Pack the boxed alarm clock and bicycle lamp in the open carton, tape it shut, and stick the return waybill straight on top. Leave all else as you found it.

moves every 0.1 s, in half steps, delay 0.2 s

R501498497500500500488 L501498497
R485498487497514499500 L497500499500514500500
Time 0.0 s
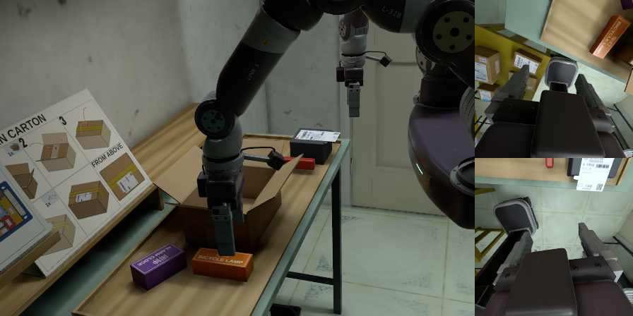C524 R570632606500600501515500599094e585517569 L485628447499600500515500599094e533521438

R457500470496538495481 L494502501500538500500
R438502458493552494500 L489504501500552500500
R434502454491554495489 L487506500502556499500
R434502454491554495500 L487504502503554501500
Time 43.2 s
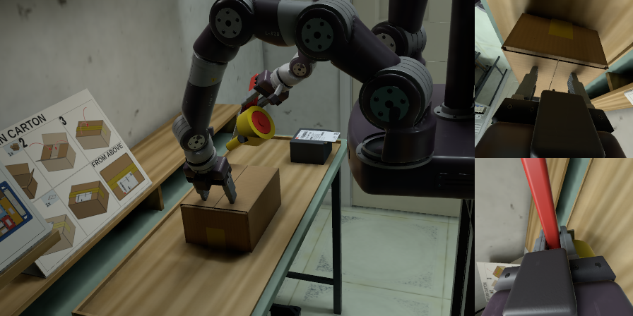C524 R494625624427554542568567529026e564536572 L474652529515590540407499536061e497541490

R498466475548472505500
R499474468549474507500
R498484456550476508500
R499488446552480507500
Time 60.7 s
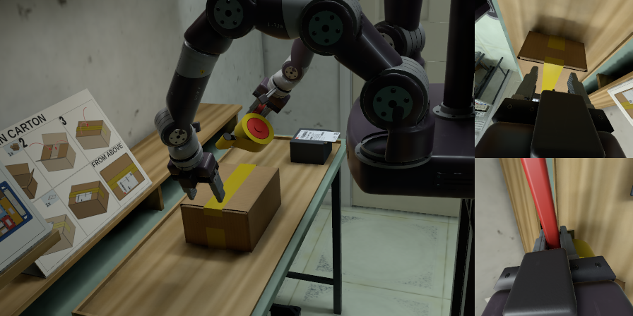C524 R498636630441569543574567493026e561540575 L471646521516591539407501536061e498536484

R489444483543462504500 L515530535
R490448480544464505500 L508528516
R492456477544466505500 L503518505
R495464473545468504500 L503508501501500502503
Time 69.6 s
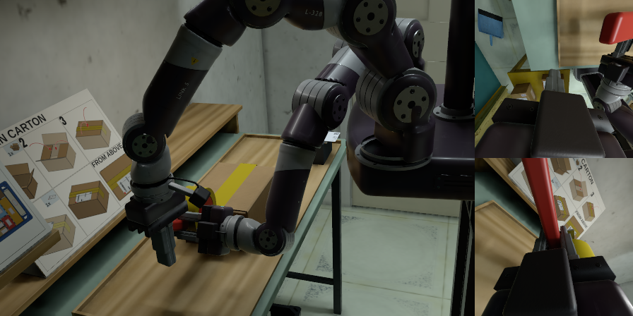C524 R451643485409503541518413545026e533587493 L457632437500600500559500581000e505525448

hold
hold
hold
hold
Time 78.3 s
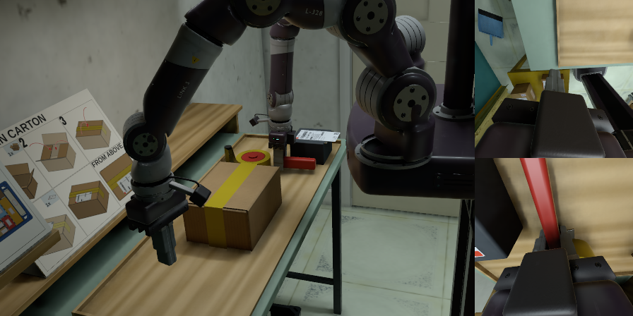C524 R516680622494600503467501405026e532556607 L457632438500600500559500581000e505525449

R499392510499498503500 L532508591500492500500
R519388530508488505500 L531510590500492500500
R539412551517478504500 L530510588502492499500
R545448557520478502500 L525508574502492499500
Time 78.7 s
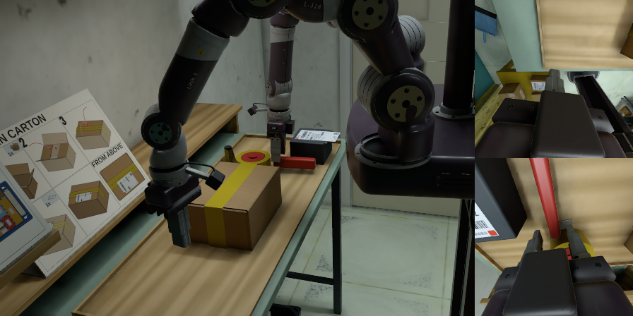C524 R516665625492600504469502405050e537540605 L463634458500600499554501584000e507523460

R543474553519480500500 L518504555
R540486548516480499500 L514504545503496501500
R542488547518480498497 L514506545503496501500
R551488551521480496500 L518506550500494500500
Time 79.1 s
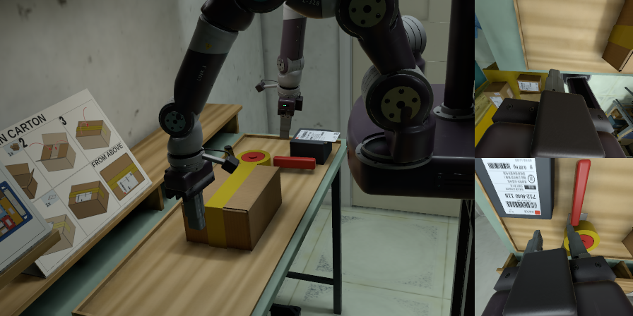C524 R524655636488598517485515402050e546533607 L467636473500600499550501587000e508523467

R559488552523478492500 L521506555500494500500
R567490554525476491500 L522506562500494500500
R582490559527470490500 L524508572502494499500
R597490559529464486500 L526510583503492501500
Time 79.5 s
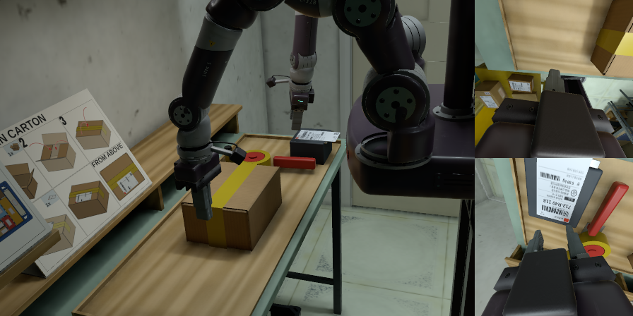C524 R535653648488595529501530405047e554532612 L471638485500600499546501589000e510524475

R600496550529458486500 L528510589503492501500
R595502534528452492500 L529508591500492500500
R582506514523448499500 L529510591500492500500
R567510493519448504500 L527510584503492501500
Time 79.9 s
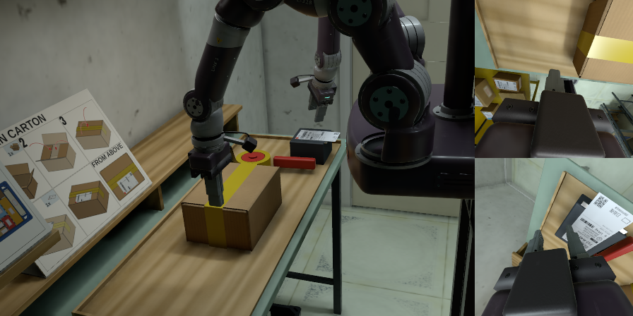C524 R555652660485588545531547417047e571534618 L477640503500600499541501591000e512526486

R548506472516448511500 L516504551
R534500453515448516500 L505500516
R516496431512450523500
R499494413512450526500
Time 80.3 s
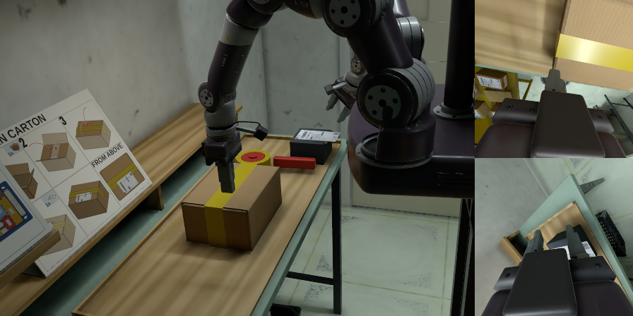C524 R568654657462580546557560443047e592539621 L481642518500600499537501593000e514529493

R484492404512452530500
R476490406509458532500
R482492438505474523500
R494496475
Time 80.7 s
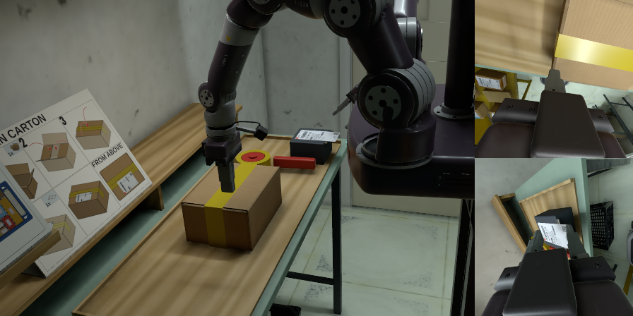C524 R567653639433566535559575471047e609547620 L481642518500600500537500593000e514528493

Re490500473
L499500498500498500500
hold
L502498499500500500500
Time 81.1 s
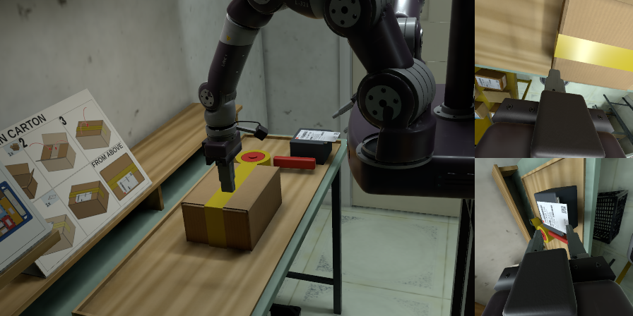C524 R566652634427561530556579476047e611548620 L481642518500600500537500593000e514529493

hold
hold
hold
R499498498 L500500496
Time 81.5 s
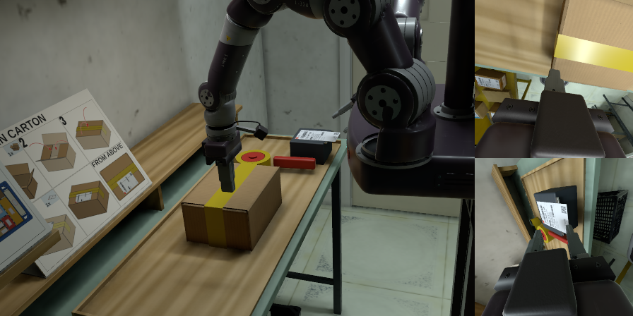C524 R566652634427561530556579476047e611548620 L481642518500600500536500593000e514529493

R498498497 L498500494
L498500494
Re487496473
Re487496473
Re487496473
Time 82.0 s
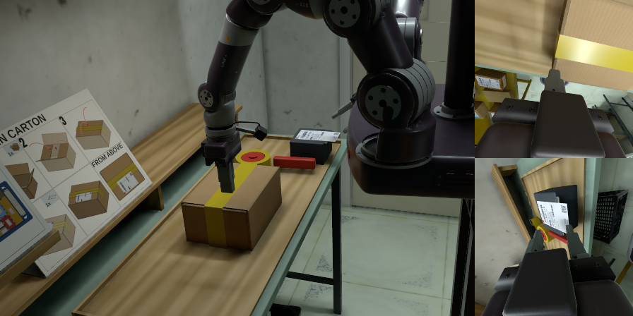C524 R566652634427561530556579476047e610548620 L481642517500600500536500593000e514529493

Re487496473
Re487496473
Re487496473
hold
R501498497500498500500
R499506498
R492528503
R485546507
R477550508
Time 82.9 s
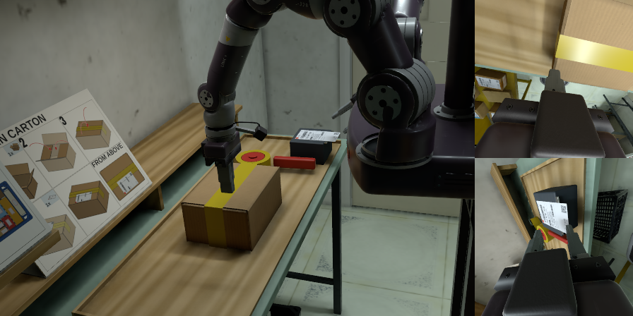C524 R565654634426561529556579477047e610551621 L481642517500600500536500593000e514529493

R472540508
R469520510
R470504509
R483494503
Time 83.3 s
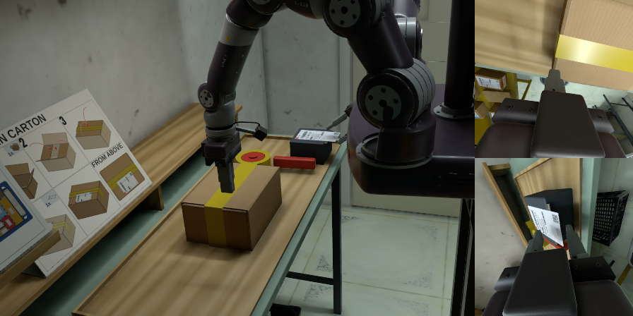C524 R560664636426561529556579477047e604560625 L481642517500600500536500593000e514529493

R494488499
R499486498
R502488499
R503492498
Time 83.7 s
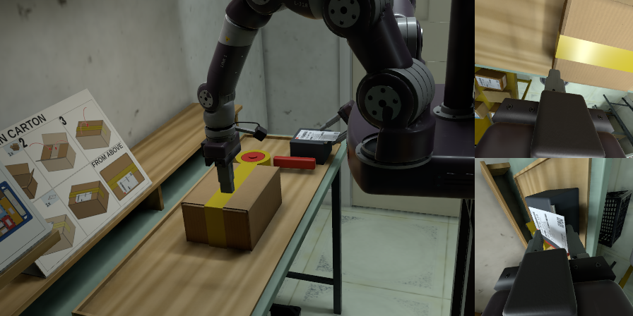C524 R556663637426561529556579477047e601558625 L481642517500600500536500593000e514529493

hold
hold
R502498496500500500460
R502498496500500500460
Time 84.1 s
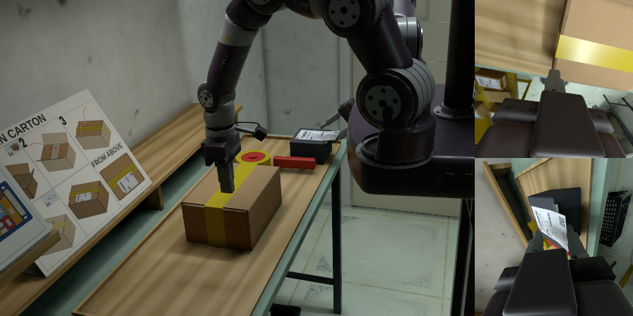C524 R557662638426561529556579477047e601558625 L481642517500600500536500593000e514529493

R501498497500500500460
R496500500500500500486
hold
hold
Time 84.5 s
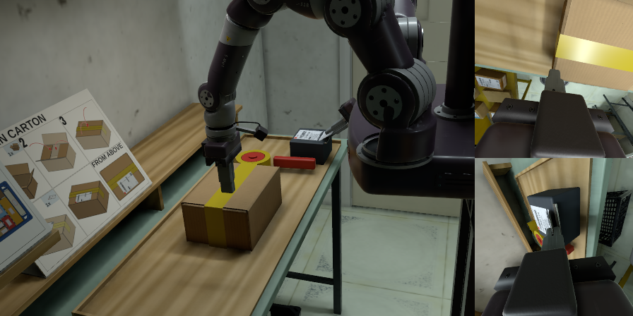C524 R557661637426561530556579477000e601557625 L481642517500600500536500593000e514529493

R497496499
R496492500
R494484502
R496478500
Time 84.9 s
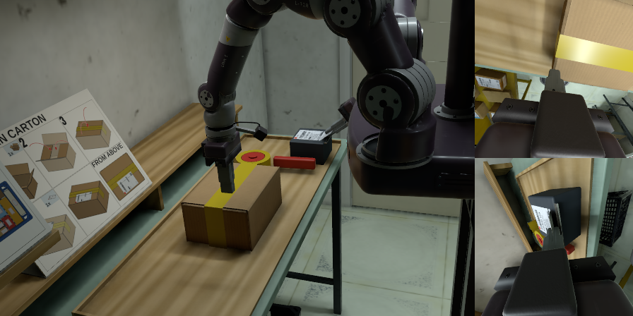C524 R557661638427561530556579477000e601556625 L481642517500600500536500593000e514529493

R493474500
R489472502 L501498497
R486470504
R483470506
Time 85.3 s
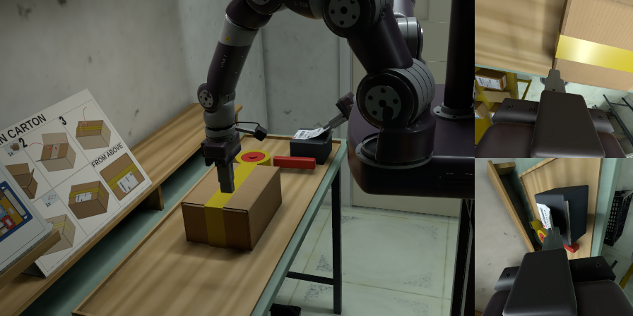C524 R555656638427561529557579476000e598551624 L481642517500600500536500593000e514529493

R482466505
R488460503
R494450502
R499438498
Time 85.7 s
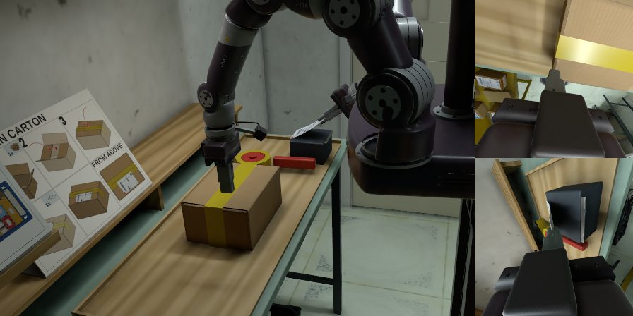C524 R551648640427561529557579476000e594544623 L481642517500600500536500593000e514529493

R495428492501496502500
R482426483501490502500
R457444461500478504500
R432466441501464509500
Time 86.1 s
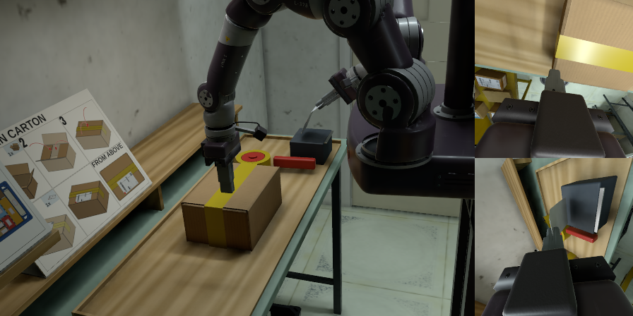C524 R549634638426561528557579478000e592530616 L481642517500600500536500593000e514529493

R421480432502458511500
R420484425502456511500
R424486420501456509500
R428486416501454509500
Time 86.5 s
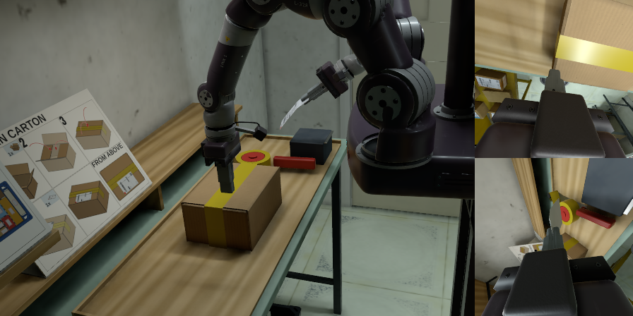C524 R533629625418556506556583495000e582528615 L481642517500600500536500593000e514529493

R431486413499452510500
R434488411498452508500
R438490409497452507500
R443490406497452507500
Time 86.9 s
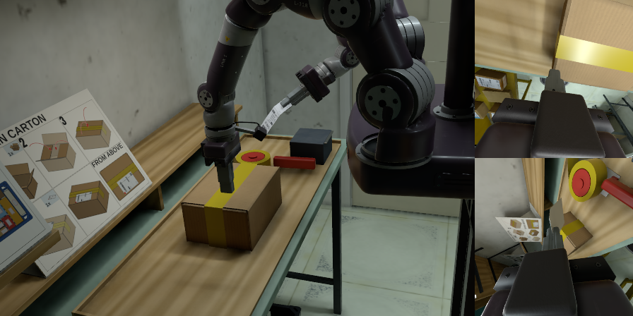C524 R517626607418552478550585514000e568528613 L481642517500600500536500593000e514529493

R448490403499452506500
R452492402499450503500
R459494401500450500500
R465496399500450500500
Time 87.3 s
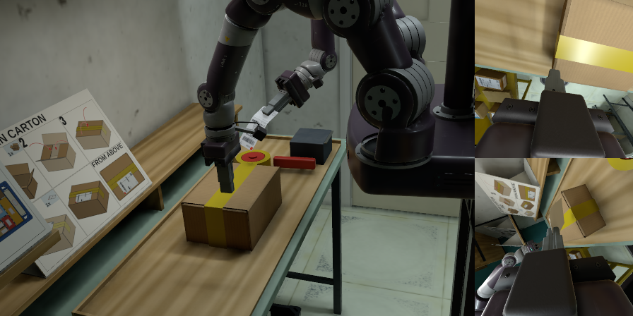C524 R505625587429550450540587529000e552528607 L481642517500600500536500593000e514529493

R468496397499450503500
R473496397499450503500
R476500399500452500500
R480504404500458500500
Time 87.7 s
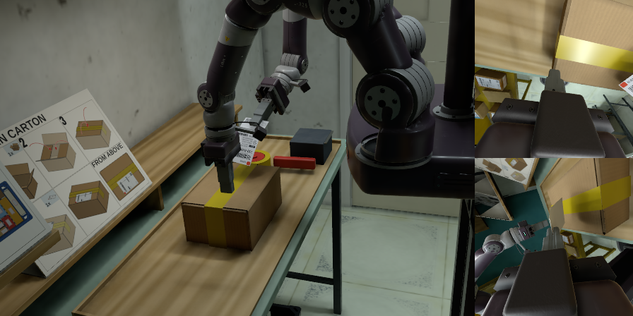C524 R497624565452550427527587542000e537529596 L481642517500600500536500593000e514529493

R481512417500474500500
R483520435
R489514464
R497504488
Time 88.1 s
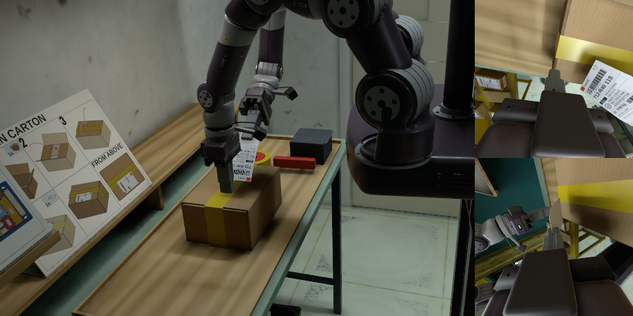C524 R492627548468550420518586547000e527531586 L480642517500600500536500593000e514528493

hold
R503500498
R503504498
R507518496
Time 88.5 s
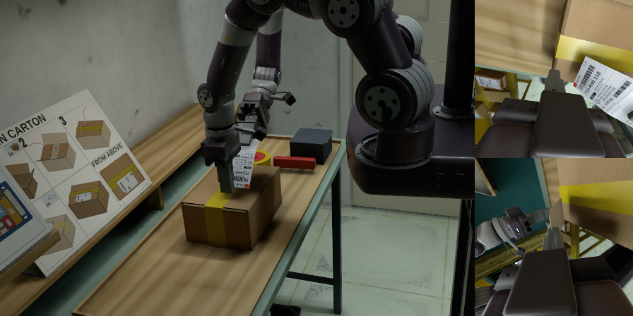C524 R492628547468550420518587547000e526532585 L481642517500600500536500593000e514528493

R513536499
R516550514
R518556529 L503500505
R516554530 L515512535
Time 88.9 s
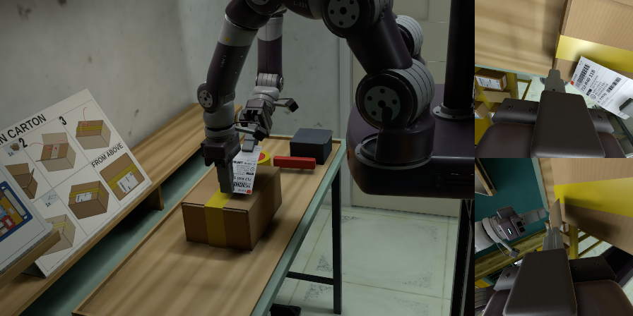C524 R494635548468550419518587546000e524539588 L481642517500600500536500593000e514528493

R513552525 L528524567
R509548518 L533530578
R506540510 L530530571
R502522503 L520528542
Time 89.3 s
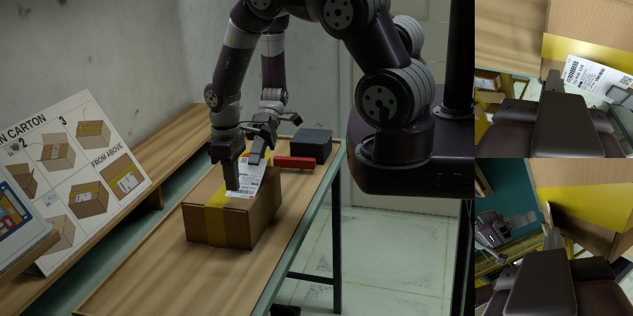C524 R497647554468550419518587546000e523550595 L485646529500600499536501593000e515533501

L511526517
L504526502
R501498497 L502526499
R501500497 L501516497
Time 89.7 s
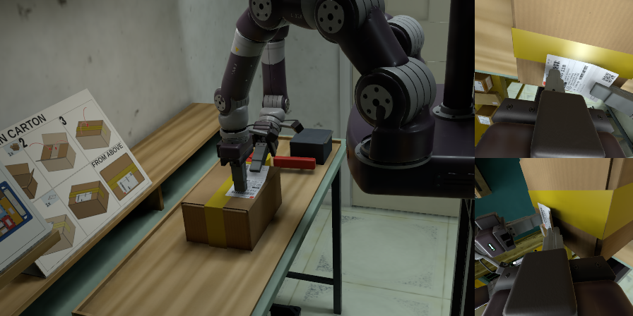C524 R497650554468550419518587547000e523553596 L488653535500600499536501593000e516539506

R501500497498500501514
R500496496 L501510497
R501492497501500502500
R508492516
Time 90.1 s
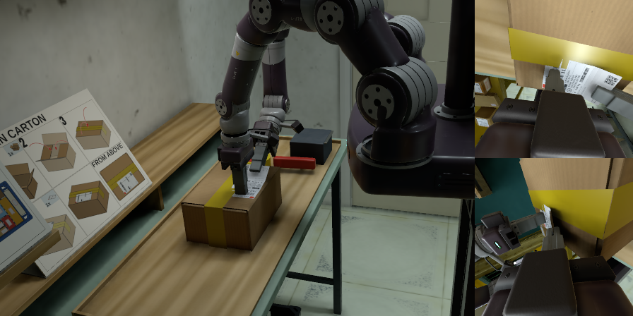C524 R497650554468549419518587546014e523553596 L488653535500600500536500593000e515540506

R516494537
R518496548
R519492552500500500528 L503506501500500500510
R519474564 L506482513500500500509
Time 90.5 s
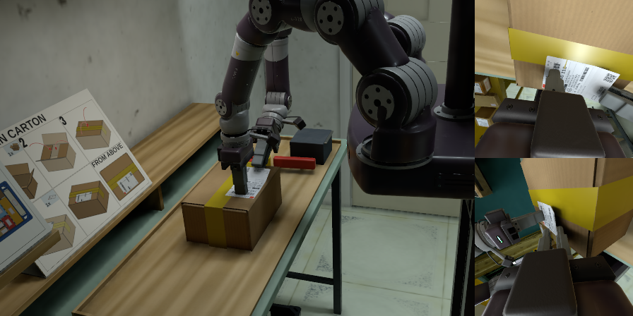C524 R500649561468550419518587546014e527552600 L488653535500600500536500593000e515540506

R500500496500500500540 L501498497
R493514467500500500528 L501498497
hold
R495522465
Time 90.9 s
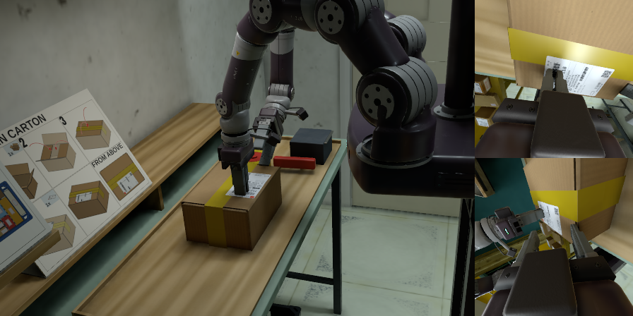C524 R501645568467549419517587546067e531550604 L488653536500600500536500593008e515540506

hold
hold
R502498485 L496500493500500500516
R508480497496498498503 L497496495
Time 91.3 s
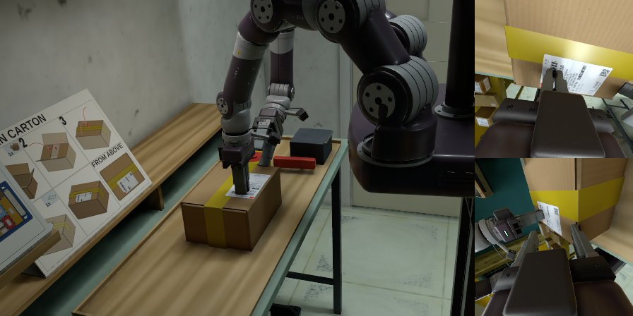C524 R501646567466551421517586548066e530549603 L488653536500600500536500593008e515540506

R513470520 L499482498
R513464544496500500497 L506468506502502499503
R514462555 L513470518
R511466552 L516480530500502500500
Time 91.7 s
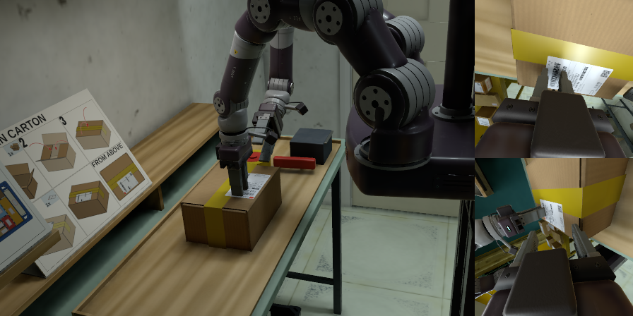C524 R502640571468550420518587547067e534545605 L487650536500600500537500593027e516537505

R505480530 L515488538
R500492507 L516492540500500500505
L517492539
L519496538
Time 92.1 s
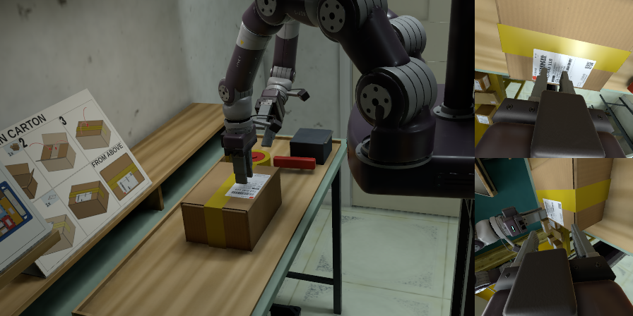C524 R504636579467549419518587546067e538543607 L491647544500600500537500593032e519537509

L513518527
L510540515
L503540505
L502528499
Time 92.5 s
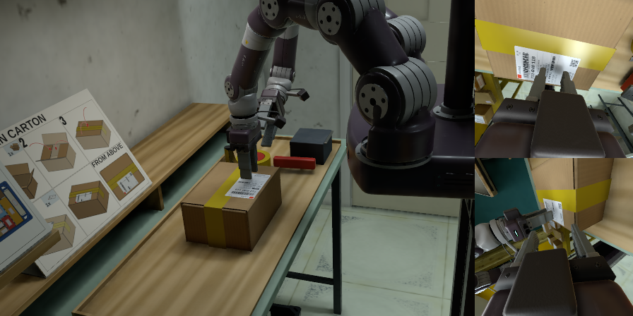C524 R504636579467549419518587546067e538543607 L494651550500600500537500593032e520541513

L502514496
hold
hold
hold
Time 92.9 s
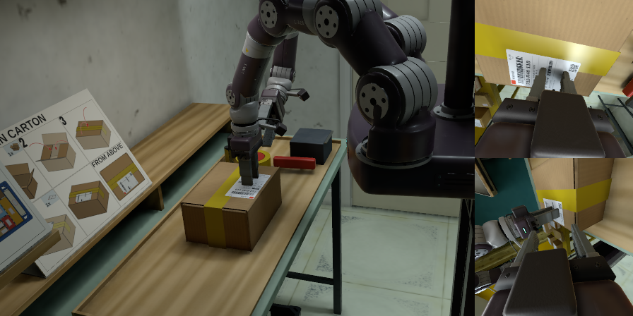C524 R504636578467549419518587546067e538543607 L494653551500600501538500593032e520543514

hold
hold
hold
R501500497
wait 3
L502512496
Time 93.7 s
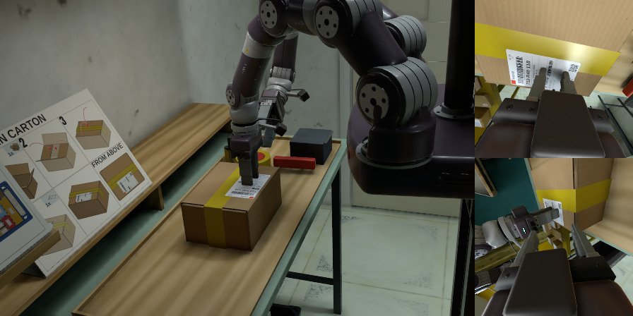C524 R504636578467549419518587546067e538543607 L494653551500600501538500593032e520543514

L502514496
hold
L502508496
L501478494
L501444490500500500508
L499430472
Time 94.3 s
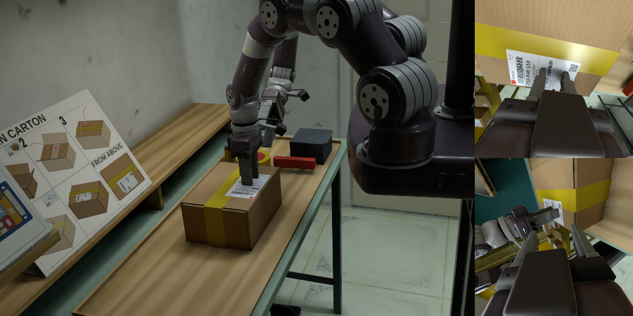C524 R504636578467549419518587546067e538543607 L494653551500600500538500593032e520542514

L495438451500500500510
L489452431
L485464420499500498510
L484470415
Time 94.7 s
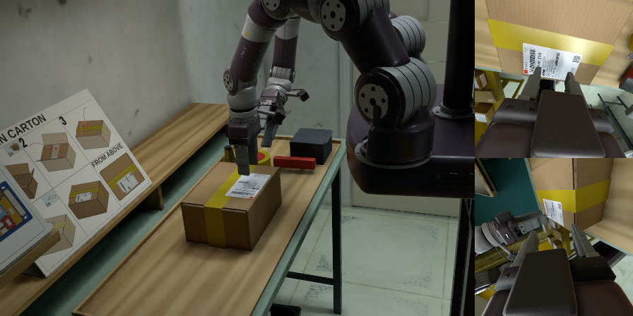C524 R504636578467549419518587546067e538543607 L493640544499600501538499593050e522530505

L486468414497500499510
L488468413
L489470419
L493482448
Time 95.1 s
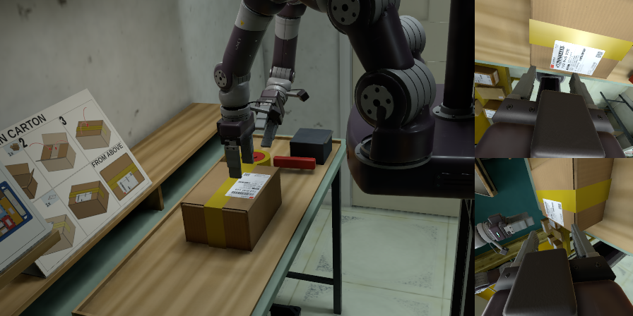C524 R504636578468549419518587546067e538543607 L489634526500600501538499593070e521522494

hold
L500498496
L501498497500500500500
hold
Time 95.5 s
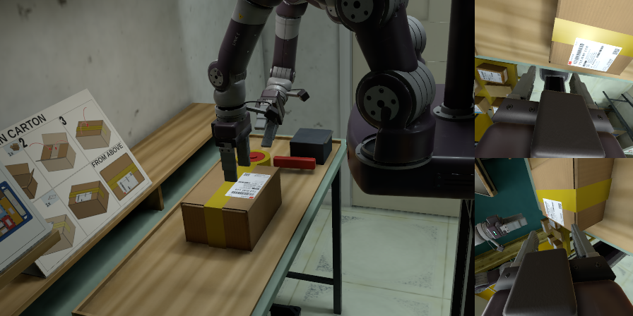C524 R504636578467549419518587546067e538543607 L488631518500600500538500593070e521520490

L502498496
hold
hold
hold
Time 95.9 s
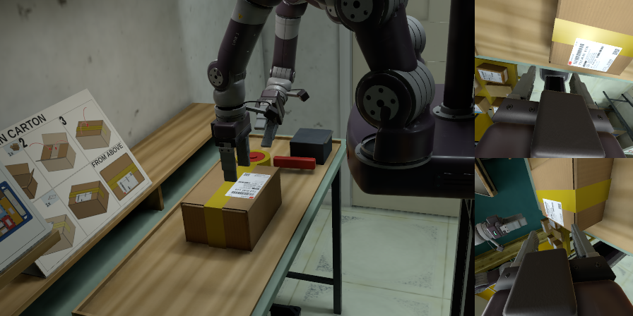C524 R504636578467549419518587546067e538543607 L488631518500600500538500593070e521519490

hold
hold
hold
hold
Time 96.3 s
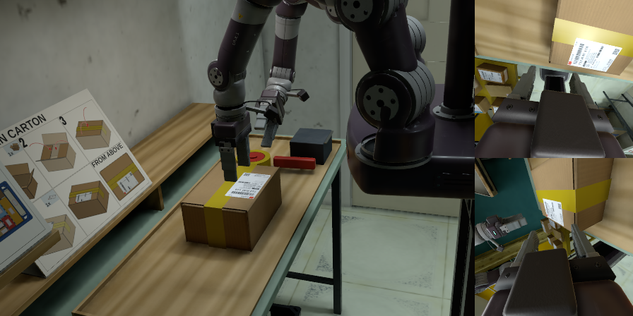C524 R504636578467549419518587546067e538543607 L488631518500600500538500593070e521519490

hold
hold
hold
hold
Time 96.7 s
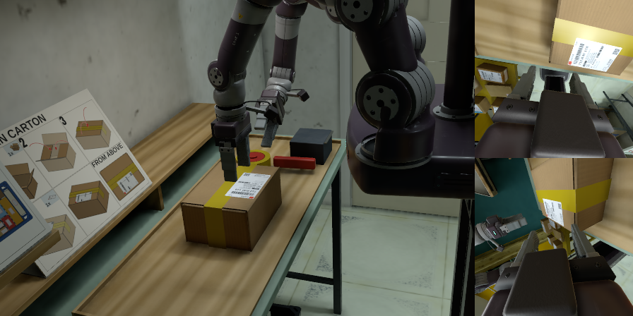C524 R504636578467549419518587546067e538543607 L488631518500600500538500593070e521519490

done
